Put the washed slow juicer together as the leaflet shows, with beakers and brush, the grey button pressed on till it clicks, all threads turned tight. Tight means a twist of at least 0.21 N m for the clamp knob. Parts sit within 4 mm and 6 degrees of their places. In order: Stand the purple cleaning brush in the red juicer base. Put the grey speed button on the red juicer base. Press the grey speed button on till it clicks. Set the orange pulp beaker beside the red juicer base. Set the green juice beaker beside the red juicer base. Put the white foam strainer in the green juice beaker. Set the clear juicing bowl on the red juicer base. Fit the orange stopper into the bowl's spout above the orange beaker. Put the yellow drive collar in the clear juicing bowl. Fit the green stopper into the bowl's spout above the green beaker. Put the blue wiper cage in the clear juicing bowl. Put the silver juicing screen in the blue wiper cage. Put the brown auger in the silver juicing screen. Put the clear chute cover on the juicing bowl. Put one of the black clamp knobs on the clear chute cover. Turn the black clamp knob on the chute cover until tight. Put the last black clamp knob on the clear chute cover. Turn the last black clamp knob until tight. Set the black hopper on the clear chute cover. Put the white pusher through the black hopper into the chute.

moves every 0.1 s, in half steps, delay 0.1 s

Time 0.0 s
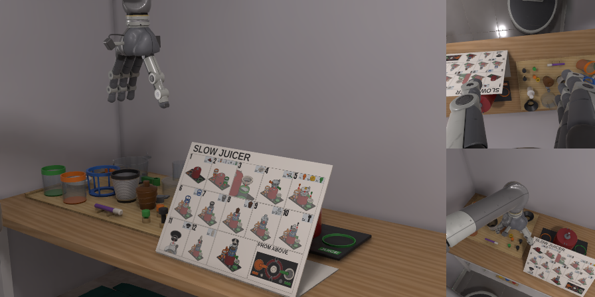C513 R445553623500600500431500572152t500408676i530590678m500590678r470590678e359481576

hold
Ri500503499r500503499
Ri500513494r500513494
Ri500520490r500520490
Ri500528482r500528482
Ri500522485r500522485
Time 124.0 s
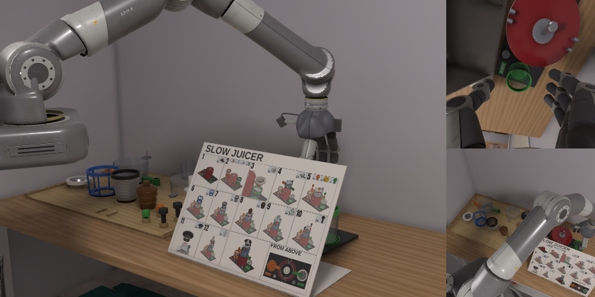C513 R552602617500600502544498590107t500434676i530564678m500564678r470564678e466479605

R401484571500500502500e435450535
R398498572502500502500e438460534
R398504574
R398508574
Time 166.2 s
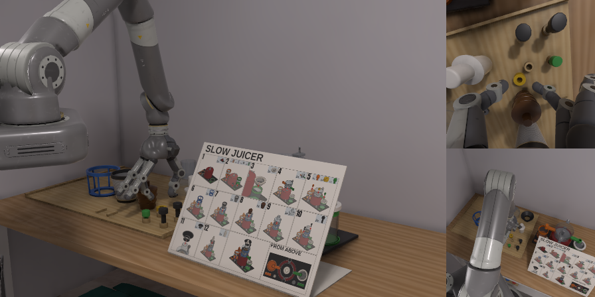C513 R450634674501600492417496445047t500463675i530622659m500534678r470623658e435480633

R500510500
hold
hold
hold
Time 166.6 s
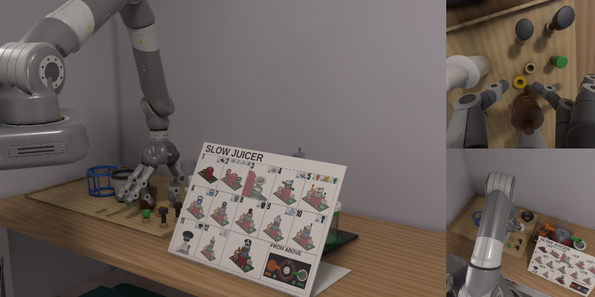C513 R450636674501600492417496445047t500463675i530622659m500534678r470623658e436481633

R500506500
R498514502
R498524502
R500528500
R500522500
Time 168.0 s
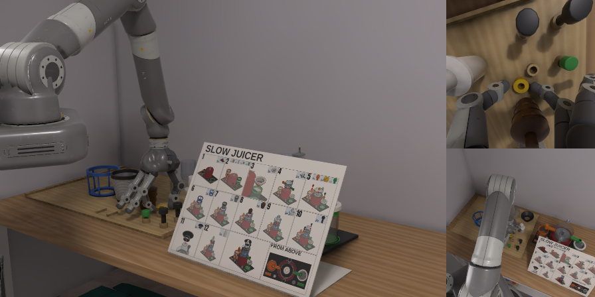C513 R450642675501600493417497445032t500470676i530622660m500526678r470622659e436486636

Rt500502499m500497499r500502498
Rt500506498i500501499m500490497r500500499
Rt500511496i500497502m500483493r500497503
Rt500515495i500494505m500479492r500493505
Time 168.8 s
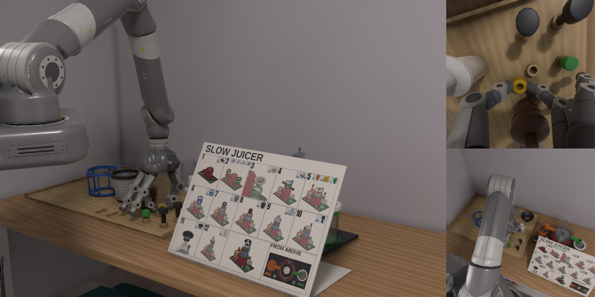C513 R450643675501600493417497445024t500474675i530611668m500521677r470611668e436486636

Rr500495503
R498500498i500494503r500494503
R498490498r500498501e492492500
R502472498500500500500i500496502r500497502e491478492
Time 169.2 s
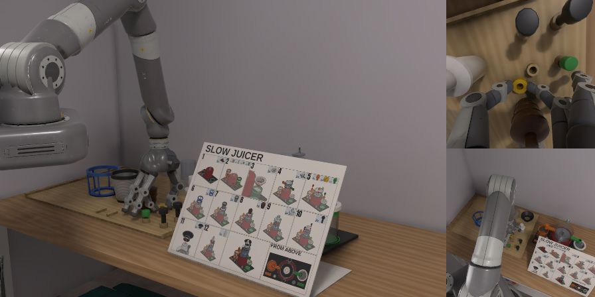C513 R450642675501600493417496445023t500474675i530603672m500521677r470603673e436485636

R504446499i500495503r500495502e494460478
R511426496500504500500t500514495i500494503r500497502e495446466
R527408487500510500500
R548398478500516500500i500498501r500497501
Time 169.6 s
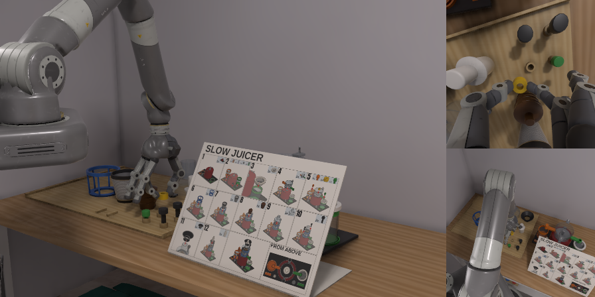C513 R453626674501600493415497448023t500474675i530597675m500521677r470601674e435474629

R568402468500522500500i500498501r500499500
R582412462498524502500
R593426457498526502500r500498501
R600436456500526500500e520474453
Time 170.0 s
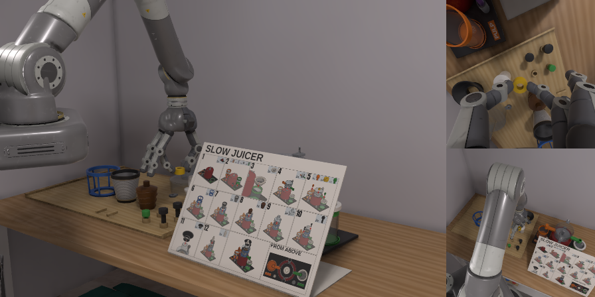C513 R470607666500600493407497464023t500474675i530596676m500521677r470599675e439462615

R604444453500526500500
R605450449498526500500
R609458450498526500500
R611462450498526500500
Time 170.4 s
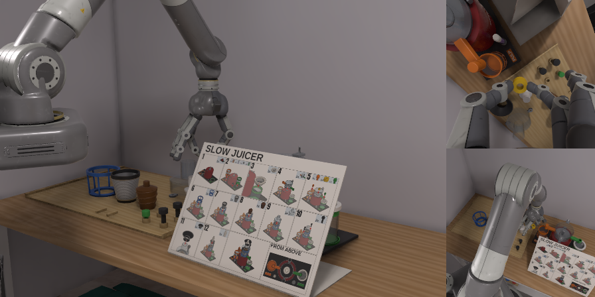C513 R493595655498600493402497483023t500474675i530596676m500521677r470597676e445460606

R609464450500526500500
R609464448500526500500
R607464447498524500500e534518485
R604466453498522498500
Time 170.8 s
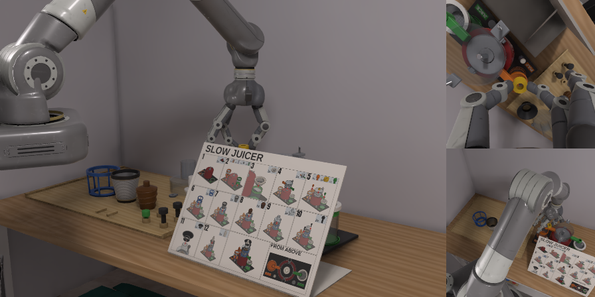C513 R518587643496600493400497502023t500474675i530596676m500521677r470597676e453463601

R590476460500516498500
R577488463500510498500
R557508471
R536524483
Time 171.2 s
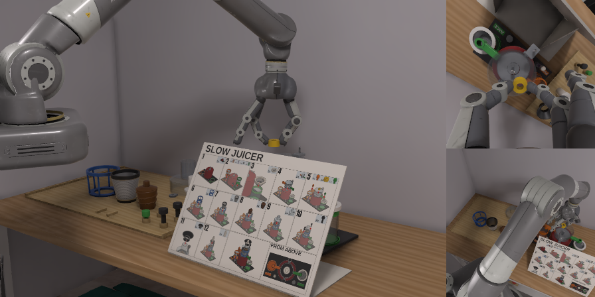C513 R536585635496600493401497511023t500474675i530596676m500521677r470597676e461469598

R516538493
R504542499
R500538500
R500530500
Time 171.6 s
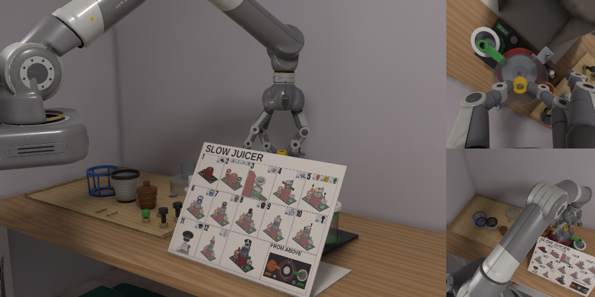C513 R537593635496600493401497511023t500474675i530596676m500521677r470597676e465474599

R500518500
hold
hold
hold
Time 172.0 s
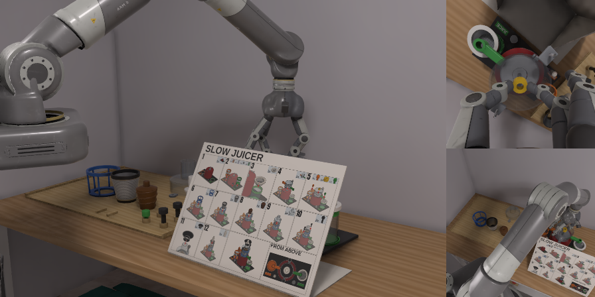C513 R537595635497600493401498511023t500474675i530596676m500521677r470597676e465474600

hold
R500502500
R500504498
R500508498500502502500
R500510498
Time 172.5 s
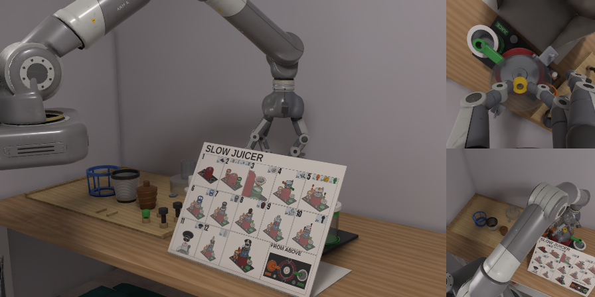C513 R537597635496600493401497512023t500474675i530596676m500521677r470597676e466475600

R500510500500500500500
R500508500
R498510500
R500512500
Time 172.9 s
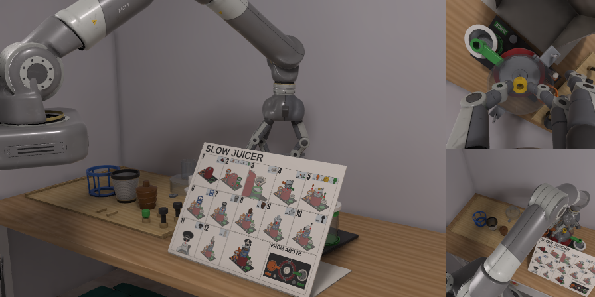C513 R537599635496600493401497511023t500474675i530596676m500521677r470597676e466476600

R500512500
R500510500
R498508500
R500506500
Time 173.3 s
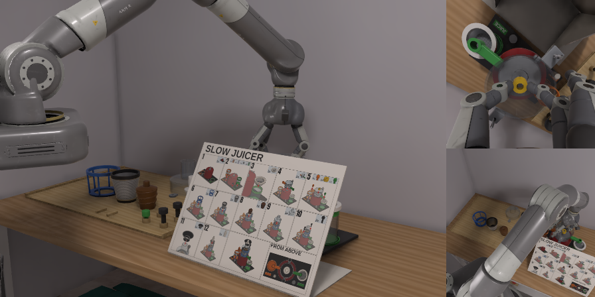C513 R537601635496600493401497512023t500474675i530596676m500521677r470597676e467477600

R500502500
hold
hold
Rt500507498m500490497
Rt500499500m500499500
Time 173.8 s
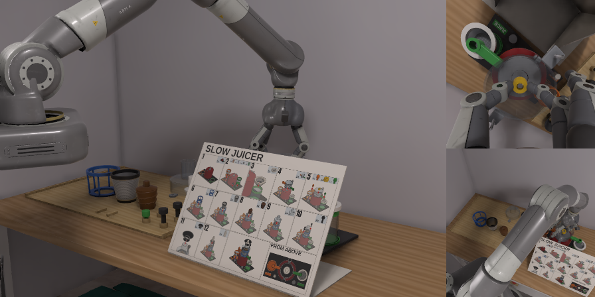C513 R537601635496600493401497512024t500474675i530596676m500521677r470597676e467478600

Rt500498500m500501500
Rt500497500m500502500
Rt500497500m500503500
hold
Rt500499500i500505497m500503500r500505497
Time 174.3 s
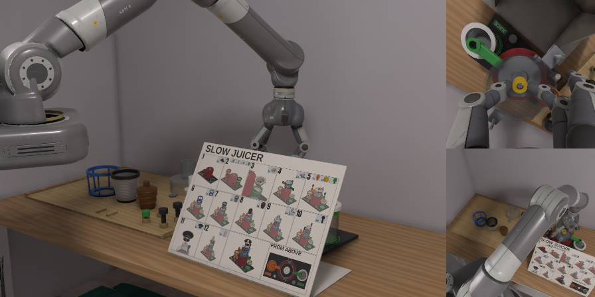C513 R537601635496600493401497511030t500471676i530596676m500525678r470597676e467478600

Ri500516491r500516491
Ri500520487m500502500r500520487
Ri500516490r500519487
Rt500499500i500514489m500501500r500513490
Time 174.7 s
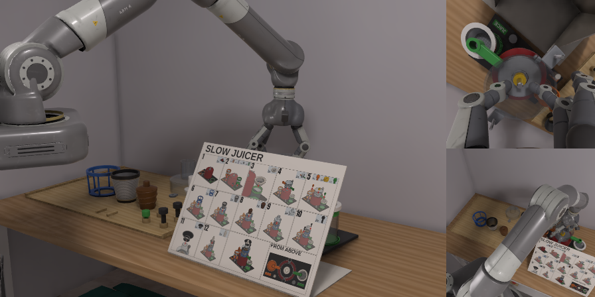C513 R537601635496600493401497512033t500470676i530611667m500527678r470612667e467477600

Ri500510492m500501500r500509493
Ri500507494
R500494500t500498500i500504497m500503500r500503497
R500484500t500498500r500501499
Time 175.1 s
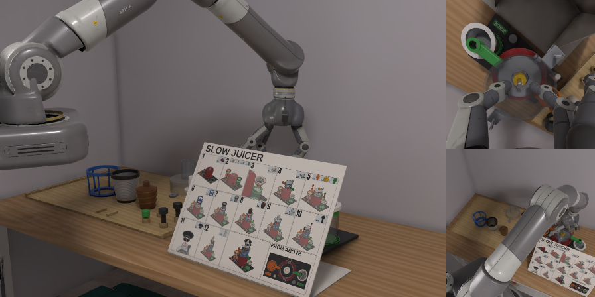C513 R537601635496600493401497512035t500469676i530623658m500528678r470624658e467477600

R498466500e487484501
R498446500
R489432502
R475430503
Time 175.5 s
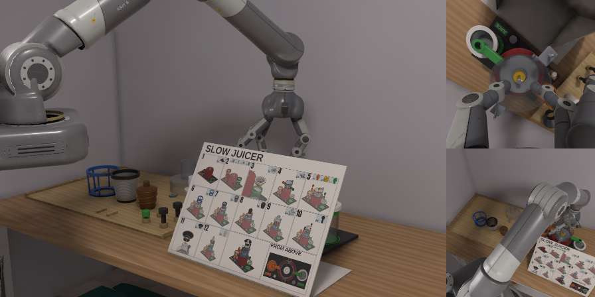C513 R536590635496600493401497511039t500468676i530625657m500531678r470625657e463471599

R453444508
R427466515
R406492519498500500500
R393516520496500499500
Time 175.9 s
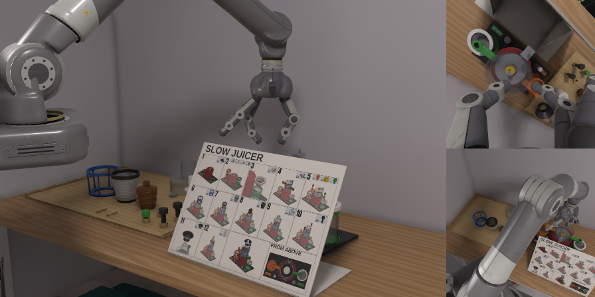C513 R521582638497600493401498512039t500468676i530624657m500531678r470625657e452460598

R387534521e449472518
R387544521498500502500e455480521
R389548521498500502500e462486523
R391552520
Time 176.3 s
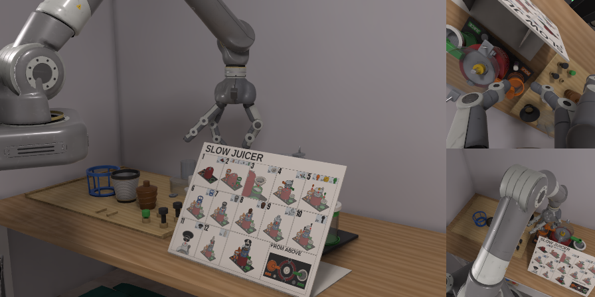C513 R499590642497600491401498512039t500468676i530624657m500531678r470624657e442455602

R391554520498500500500
R391552520
R391550520498500500500
R391552520
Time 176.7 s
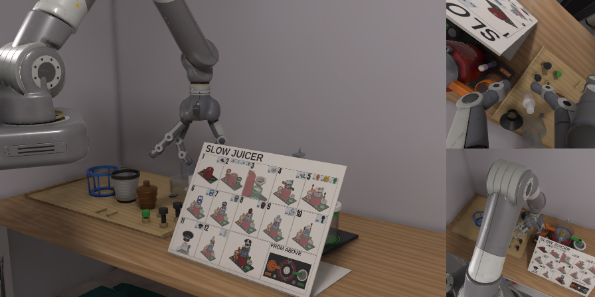C513 R475602646498599490401499512039t500468676i530624657m500531678r470624657e435455608

R393556520498498500500e464516545
R395560520e462522553
R406562519e468528552
R423566514
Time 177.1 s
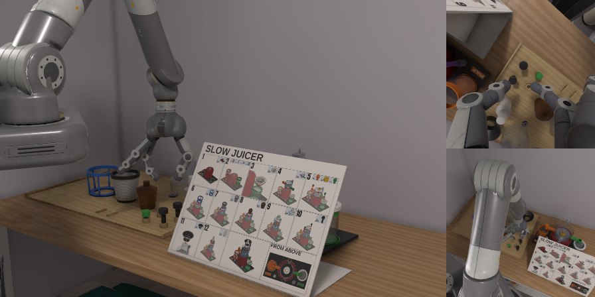C513 R452614651499599489401500511039t500468676i530624657m500531678r470624657e427460620

R445562509500500502500
R468550505
R485538503500500500500
R494532501
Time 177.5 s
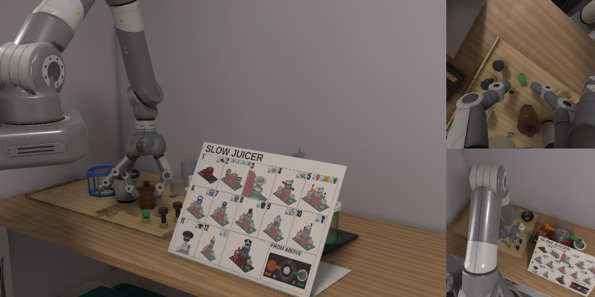C513 R441627652499599488401500511039t500468676i530624657m500531678r470624657e425468628

R498522498
R500510500
R500504500
hold
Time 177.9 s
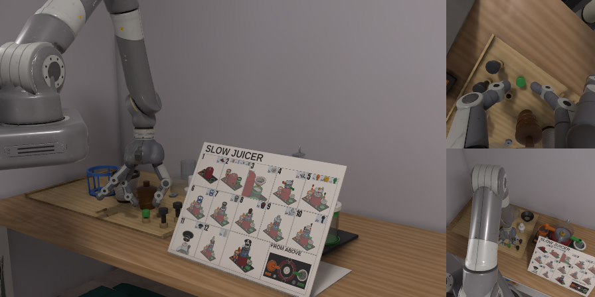C513 R441631652499599488401500511039t500468676i530624657m500531678r470624657e426470630

hold
hold
R500506500
R500516500
R500526502
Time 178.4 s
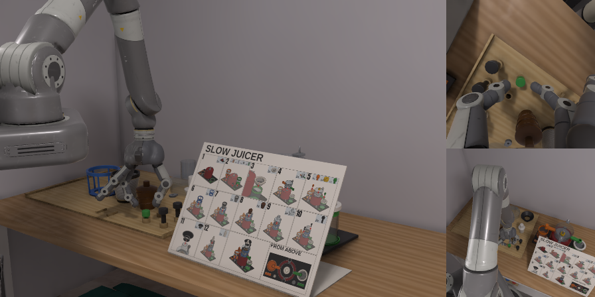C513 R441632652499599488401500511039t500468676i530624657m500531678r470624657e427472631

R500532502
R498526500
R498516500
R500508500
